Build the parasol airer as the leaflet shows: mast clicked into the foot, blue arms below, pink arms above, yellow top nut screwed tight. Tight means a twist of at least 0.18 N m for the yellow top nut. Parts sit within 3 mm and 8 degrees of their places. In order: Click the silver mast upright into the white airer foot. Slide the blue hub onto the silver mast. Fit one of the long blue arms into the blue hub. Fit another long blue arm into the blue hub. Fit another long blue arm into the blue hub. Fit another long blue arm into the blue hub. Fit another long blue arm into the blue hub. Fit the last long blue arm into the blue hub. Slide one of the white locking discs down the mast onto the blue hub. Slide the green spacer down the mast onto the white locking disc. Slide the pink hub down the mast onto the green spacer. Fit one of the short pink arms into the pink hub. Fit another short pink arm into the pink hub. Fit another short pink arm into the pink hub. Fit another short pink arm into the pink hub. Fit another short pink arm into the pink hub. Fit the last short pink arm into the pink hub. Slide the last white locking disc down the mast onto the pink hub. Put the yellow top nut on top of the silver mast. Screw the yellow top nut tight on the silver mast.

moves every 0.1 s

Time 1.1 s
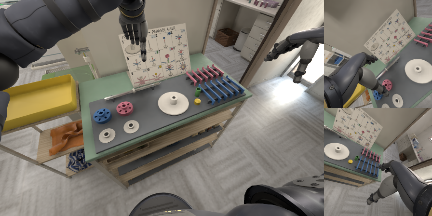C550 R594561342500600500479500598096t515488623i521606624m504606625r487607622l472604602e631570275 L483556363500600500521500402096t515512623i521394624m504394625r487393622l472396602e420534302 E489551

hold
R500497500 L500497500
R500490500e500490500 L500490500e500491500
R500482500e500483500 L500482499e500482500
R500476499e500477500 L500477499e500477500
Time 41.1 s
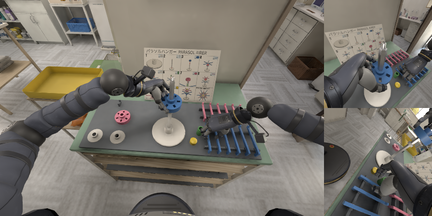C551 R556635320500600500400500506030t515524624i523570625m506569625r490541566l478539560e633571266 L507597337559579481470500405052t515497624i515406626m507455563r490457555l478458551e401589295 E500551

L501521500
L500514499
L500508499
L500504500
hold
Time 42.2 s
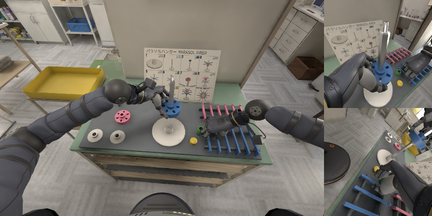C551 R556640320500600500400500506019t515530624i523565625m506564625r490541566l478539560e632572266 L507604337558579482470501405052t516498624i515406626m507455563r490457555l478458551e401593293 E500551

R499518500t500504500i500495500m500495500
R500514500t500504500i500495500m500495500
R501509500t500505500i500495500m500495500
R500504500t500505500i500495500m500495500
Rt500505500i500494500m500495500
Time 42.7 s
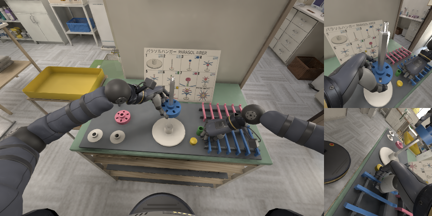C551 R555645320500600500400500506006t515536625i523557626m506557626r490541566l478539560e631575267 L507604337558579482470501405052t516498624i515406626m507455563r490457555l478458551e401593293 E500551

R500500500t499500500i500494500m500499500
Rt500504499i500498499m500498499
Rt501510497i499497498m500496498r500500498l501500498
Rt502516494i499495497m500494497r500500497
Rt502516494i499494497m500493496l501500497
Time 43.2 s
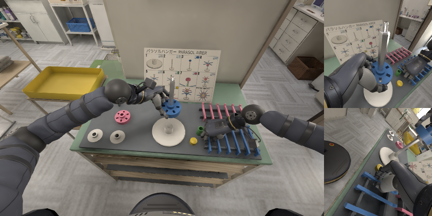C551 R555645320500600500400500506003t516538624i524556626m506556626r490541564l479539558e631575267 L507604337558579482470501405052t516498624i515406626m507455563r490457555l478458551e401593293 E500551

Ri498492497m499492496r500500497
Rr500500497l500500498
R500498500l500500498
R500489501t501515495r500500497l500500498
R500479501
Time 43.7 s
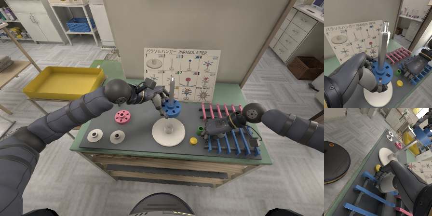C551 R555642320500600500400500506003t515538624i523556625m505555625r491540560l479540555e631574266 L507604337558579482470501405052t516498624i515406626m507455563r490457555l478458551e400593293 E500551

R500474500m500493497r500500497l500501498
R500476499
R500485500
Rr499501498l500501498
hold
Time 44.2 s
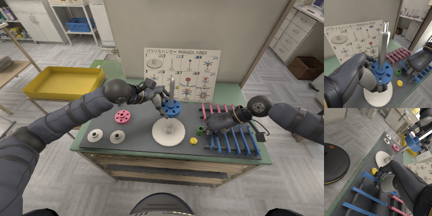C551 R555634320500600500400500506003t515538624i523556625m506556625r490541557l478541552e633571266 L507604337558579482470501405052t516498624i515406626m507455563r490457555l478458551e401593293 E500551

hold
R497494505500498500500r500502499l500501499 Lt500489500i501509501
R492485511500496500500 L501500500t500499500i500501500
R485473520500494500500e490498525 L501499500t500502500i500499500
R479464527500491500500 L500497501t500503500i500498500
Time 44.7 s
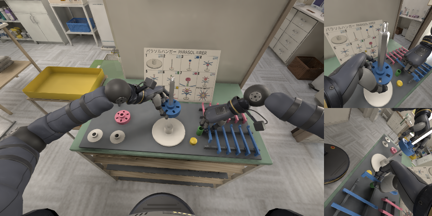C551 R551625327500600500400500499003t515538624i523556625m506556625r490543556l478542551e630571272 L507604337558579482470501405055t515500624i514404626m507455563r490457555l478458551e400592293 E500551

R475458532500489499500 L494490503t500503500i500497500
R472457533500489499500 L486484504t500510500i500494499m500501503r500501502l500501501
R470456534500489500500 L473483505498501499500i501493498m500501506r500502506l501503503
R468458534500488500500 L462488504497502498500i501496499r500501504l500501504
R466459533500488500500 L453502502495502496500t500501500i501498500m500500506r500503504l501502504
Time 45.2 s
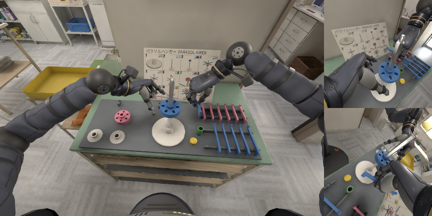C551 R535602345500600500403500477003t515538624i523556625m506556625r490543556l478542551e613569296 L494598339559578479468499405068t515510624i515398625m507456568r490459560l478460554e392587290 E500551

R463462531500488500500 L448517499493503495500i500499500m500500506r500501505l500501506
R457467528501489500500e450478538 L446524498493503495500
R451474523501489500500 L446526497493503495500
R448489511500490500500 L447528496493503495500r500500502
R450503499500492501500 L448528496493503495500
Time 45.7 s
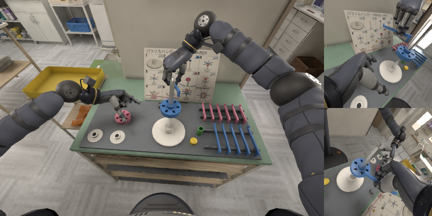C551 R510590355500600499409499458003t515538624i523556625m506556625r490543556l478542551e586560315 L466611336565568466463489408067t515510624i515398625m507456574r490460565l478461559e377584269 E500551

R464509493501495503500 L452527496493504496500r500500501
R480509492501498503500 L458525496493504497500
R493506495500499502500 L470519496495502497500
R499502498 L482512497496501498500
R500500499500500501500 L491506499
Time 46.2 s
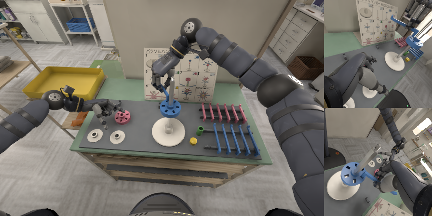C551 R501593353497600499411497454003t515538624i523556625m506556625r490543556l478542551e579563316 L448621334567560457458483411067t515510624i515399625m507456574r490460566l478461559e373584261 E500551

hold
hold
hold
R501501502500501500500
R501502503
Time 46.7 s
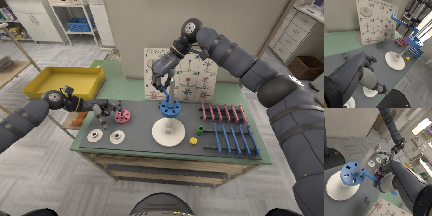C551 R501593353496600499411496455003t515538624i523556625m506556625r490543556l478542551e579563316 L448621334567560457458482411067t515510624i515399625m507456574r490460566l478461559e373584261 E500551

R501503502500501500500
R500503500
R500504500
R500505500
R500506500
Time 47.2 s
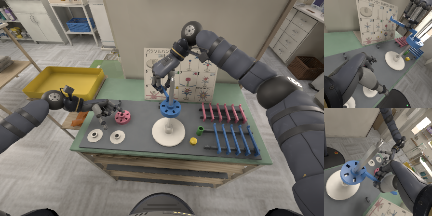C551 R501596354496600499410496456003t515538624i523556625m506556625r490543556l478542551e579564316 L448621334567560457458482411067t515510624i515399625m507456574r490460566l478461559e373584261 E500551

R500505500
R501503500
hold
hold
hold
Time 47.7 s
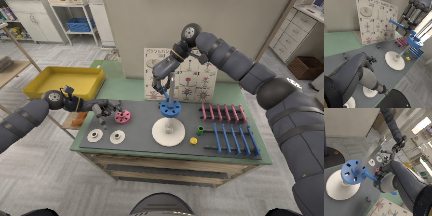C551 R501597354496600499410496456003t515538624i523556625m506556626r490543556l478542551e579565316 L448621334567560457458483411067t515510624i515399625m507456574r490460566l478461559e373584261 E500551

R500502498502500500500
R500503497504499500500
R500505498
R500506499e503499499
R500507500e501500500
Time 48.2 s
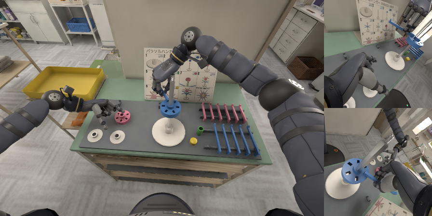C551 R501599353496600503411498455003t515538624i523556625m506556626r490543556l478542551e581566315 L448621334567560457458482411067t515510624i515399625m507456574r490460566l478461559e373584261 E500551

R500506500 Le499497501
R500504500499500500500
hold
hold
hold
Rt500507498i500496499m500496498 Lt500490500i500508500
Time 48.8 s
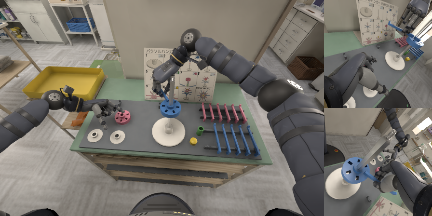C551 R501600353496600502411497455003t515538624i523556625m506556626r490543556l478542551e581566315 L448621334567561457458483411067t515510624i515399625m507456574r490460566l478461559e373583261 E500551

R500499499t501500500i500500501m500499500 Lt500486500i500511500
Rt500499500i500502500m500502500 Lt500487500i500511500
R500499500t500498500i499503500m500503500 Lt500489500i500510500
R501498500t500497499i500504499m500504499 Lt500495500i500505500l501500500
R501496500t500492500i500508500m500508500r500499502l500499501 Lt500497500i500502500
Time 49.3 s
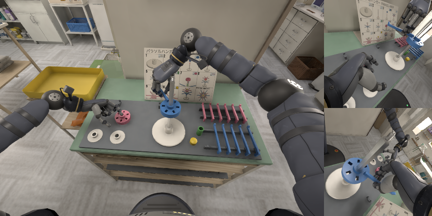C551 R501600353496600502411498455010t515534624i523560625m506559625r490543556l478542551e581566315 L448621334567560457458482411041t515492624i515415626m507456574r490460566l479461559e373583261 E500551

R501487500500501500500t500489500i500510500m500511500r500497503l501498505 Lt500496500i500503500
R503479500500504500500i500508500r500498506l500498503 Lt500488500i500511500m500500498r500499498l500500498
R513477498499514499500r500499504l501498506 Lt500497500i500503500m499500500r500499500l500500501
R525480497498526497500 Lt500502500i500499500m500500501r500500501l500500501
R533487496498533498500r500500502l501499504
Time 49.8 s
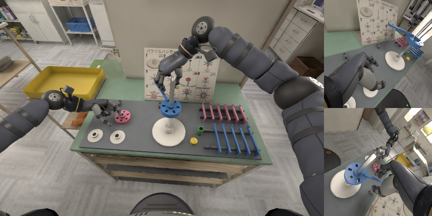C551 R509590352500600501402500481030t515524624i523569625m506570626r490540562l479539558e589562313 L448621334567560457458483411036t515488624i515418626m506456574r490460566l479461560e373583261 E500551

R535494495499536499500r500500502e549494475 Lm500500501
R536501493499537500500r500500502e548495471
R535505493499536500500r500500502l500500501e544495469
R535509492500536500500r500500502
R535510492500536500500r500500502
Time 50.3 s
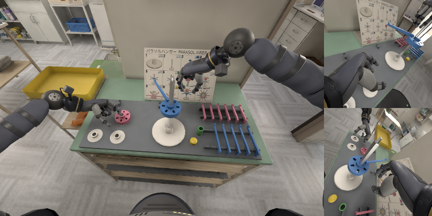C551 R526591349501600500409500541030t515524624i523569625m506570626r490540565l479539559e613559298 L448621334567560457458482411038t515490624i515417626m506456574r490460566l479461560e373583261 E500551

R535512491500535501500
R535514491500535500500
R535516490499535500500
R535516490499535500500 L500500500
R535517490500534500500
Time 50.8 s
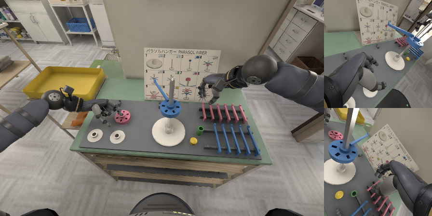C551 R548600344500600500459500591030t515524624i523569625m506570626r490540566l479539560e626560282 L448621334567560457458482411038t515490624i515417626m506456574r490460566l479461560e373583261 E500551

R535518490500534500500
R535518489500534500500
R534518489500534500500
R534519488499534500500e505502489
R534519488499534500500e503502492
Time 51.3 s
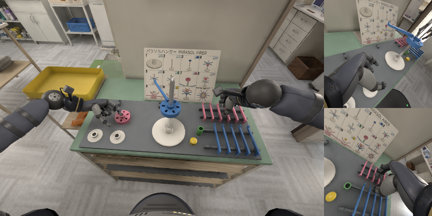C551 R567610338499600500522500598030t515524624i523569625m506570626r490540566l479539560e631562273 L448621334567561457458483411038t515490624i515417626m506456574r490460566l479461560e373584261 E500551

R534519487500534499500e503504493
R534520486500534499500e501506495
R534520486499533500500e501505495
R534520486499533500500
R534520485499533500500
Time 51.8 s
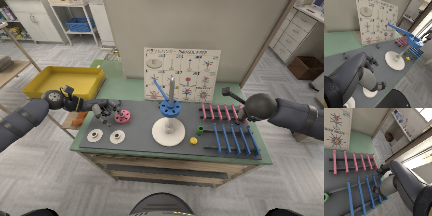C551 R585620330500600501575500566030t515524624i523569625m506570626r490540566l479539560e633564268 L448621334567560457458482411038t515490624i515417626m506456574r490460566l479461560e373583261 E500551

R534520484499533500500
R534521484500533499500
R533521484500533499500
R531520484499531500500
R529518485499528500500
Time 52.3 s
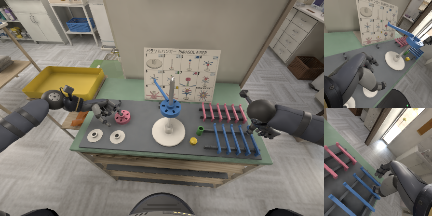C551 R603631322500600500599500512030t515524624i523569625m506570626r490540566l479539560e634567264 L448621334567561457458483411038t515490624i515417626m506456574r490460566l479461560e373583261 E500551

R522514489500521500500
R514509493500514500500
hold
hold
R500500500
R500500500500500500500
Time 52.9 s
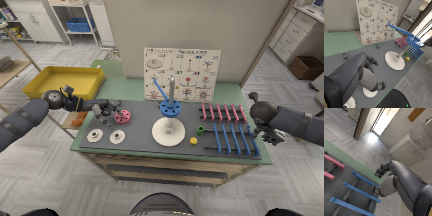C551 R608635319500600500600500494030t515524624i523569625m506570626r490540566l479539560e634567263 L448621334567560457458482411038t515490624i515417626m506456574r490460566l479461560e373583261 E500551

R500501500t500505500i501496500m500495500
R500508500i501495500e499499503
R500516500t500505500i500495500m500494500
R500518500t500505500i500495500m500494500
R499519499t500504500i500495500m500494500
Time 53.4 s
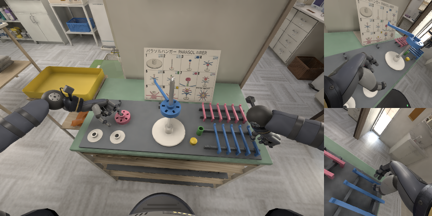C551 R608641319500600500600500494017t515531624i524563626m506562626r490540566l479539560e634569264 L448621334567561457458483411038t515490624i515417626m506456574r490460566l479461560e373583261 E500551

R500514500t500504500i500495500m500494500
R500509500t500504500i500494500m500494500
Rt500505500i500494500m500494500
Rt500505500i500494500m500494500
R500500500t500500499i500494500m500499500
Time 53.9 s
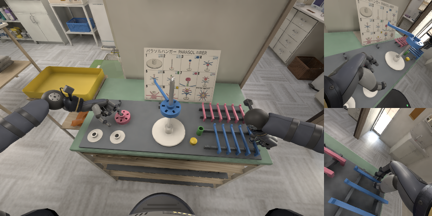C551 R608645319500600500600500494005t515535625i524555626m506555627r490540566l479539560e633570265 L448621334567560457458483411038t515490624i515417626m506456574r490460566l479461560e373583261 E500551

Rt500505498i499498499m500497498
Rt501511497i498496498m500495497r500500498l500501498
Rt502517495i498496497m500493496r500500497l501500497
Ri499494497l501501497
Ri499492497m499492496r500500497l501501497
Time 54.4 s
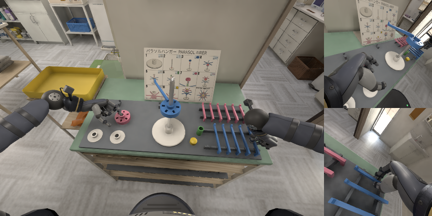C551 R608645319500600500600500494003t515536624i524555625m507554626r490540563l479539557e633570265 L448621334567560457458482411038t515490624i515417626m506456574r490460566l479461560e373583261 E500551

Rr500500497
R500498500l500500498
R500489500r500500497l500500498
R500479499
R500474499r500501497l500501498
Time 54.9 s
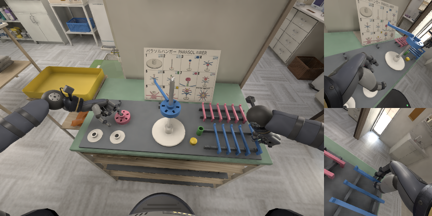C551 R608639319500600500600500494003t515536624i524554626m506554626r490540559l479540554e634569264 L448621334567560457458482411038t515490624i515417626m506456574r490460566l479461560e373583261 E500551

R500476500
R499485500
R500495500r499501499l500501498
hold
hold
R495496503500498500500r500501499
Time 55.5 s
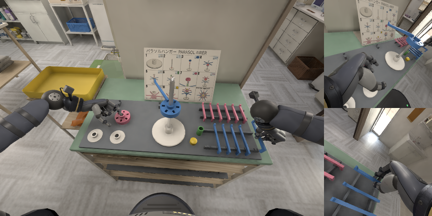C551 R608634319500600500600500494003t515536624i524554626m506554626r490542557l478542551e634567263 L448621334567560457458482411038t515490624i515417626m506456574r490460566l479461560e373583261 E500551

R487492508500495500500
R476485516500490499500
R466478522500486499500
R460475525500484500500e486502531
R457474526500483500500e483499534
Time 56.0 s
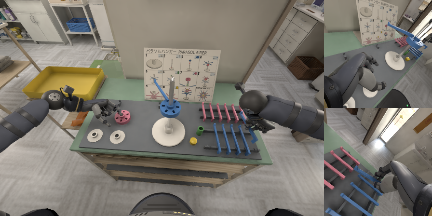C551 R594625328500600500599500514003t515536624i524554626m506554626r490542556l478542551e630569274 L448621334567561457458482411038t515490624i515417626m506456574r490460566l479461560e373583261 E500551

R456473527500482500500e481489537
R456474527500482500500e481475538
R456474526500483500500e478467538
R455474525500483501500e475463535
R455474525500483501500e474461531 Le500500500
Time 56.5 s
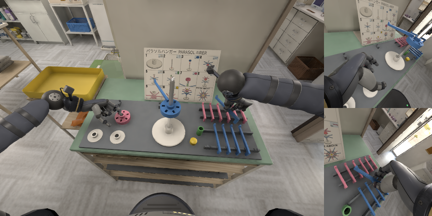C551 R570611342500600500589500546003t515536624i524554626m506554626r490542556l478542551e618556294 L448621334567560457458482411038t515490624i515417626m506456574r490460566l479461560e373583261 E500551

R455474524500484500500e472472528
R454475523500484500500e471483525
R453476523500484501500e469486523
R452475522500484501500e468487521
R451475520501484500500e468488519
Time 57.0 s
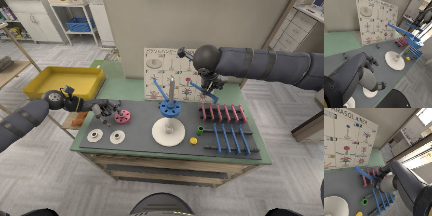C551 R544597355500600499571500570003t515536624i524554626m506554626r490542556l478542551e601544307 L448621334567561457458482411038t515490624i515417626m506456574r490460566l479461560e373584261 E500551

R449477517501485500500e465488518
R448478514501485500500e463486516
R446480510500485500500
R445482505500485501500
R444487497500485501500
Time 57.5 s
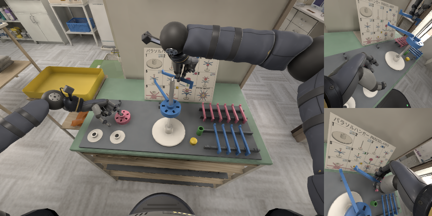C551 R515586361501600499548500588003t515536624i524554626m506554626r490542556l478542551e580538316 L448621334567561457458482411038t515490624i515417626m506456574r490460566l479461560e373583261 E500551

R445492489501485500500e464495508
R449500479501484500500e470495505
R455507471500484501500
R468515464501485500500
R481520461501486500500
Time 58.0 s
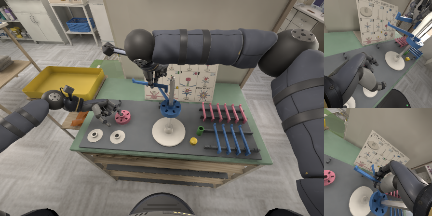C551 R490587349501600501521499598003t515536624i524554626m506554626r490542556l478542551e566538319 L448621334567560457458483411038t515490624i515417626m506456574r490460566l479461560e373583261 E500551

R492519469501489500500
R499512480501493500500
R501506491
hold
hold
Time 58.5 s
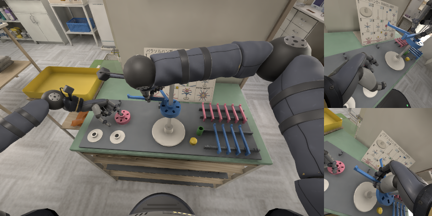C551 R488593339501600502510498599003t515536624i524554626m506554626r490542556l478542551e566541319 L448621334567561457458483411038t515490624i515417626m506456574r490460566l479461560e373583261 E500551

hold
R500501499499500500500
R500502499
R500503500
R500503500
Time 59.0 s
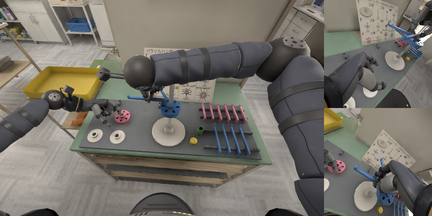C551 R488594339501600501510499600003t515536624i524554626m506554626r490542556l478542551e566541319 L448621334567560457458483411038t515490624i515417626m506456574r490460566l479461560e373583261 E500551

R500504500
R500505500
R501505500
R501505500
R500503500
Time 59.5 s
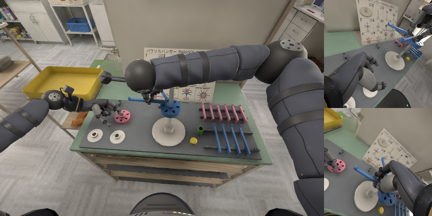C551 R488596339501600501510499600003t515536624i524554626m506554625r490542556l478542551e566543319 L448621334567560457458482411038t515490624i515417626m506456574r490460566l479461560e373583261 E500551

hold
hold
hold
R501501500500500502500
R501503500501500503500
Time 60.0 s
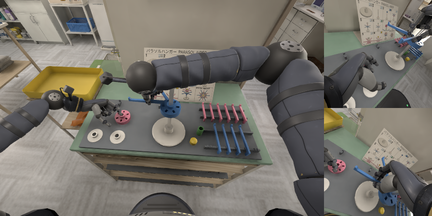C551 R488597339499600502510498600003t515536624i524554626m506554625r490542556l478542551e566543319 L448621334567560457458483411038t515490624i515417626m506456574r490460566l479461560e373583261 E500551

R501505500e504501500
R500506500t501515495m500493497r500501500
R500507500
R500507499500500499500
R500504500
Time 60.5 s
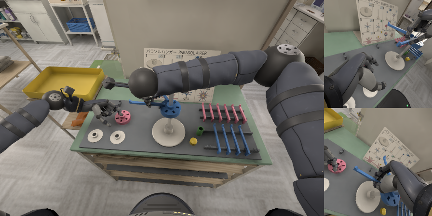C551 R488601339499600502510498600003t515536624i524554626m507554626r490543556l478542551e567545319 L448622334567560457458482411038t515490624i515417626m506456574r490460566l479461560e373584261 E500551

R500501500
hold
hold
R500499500t501508498i499496499m499496499
Rt501500500i500501500m500499500
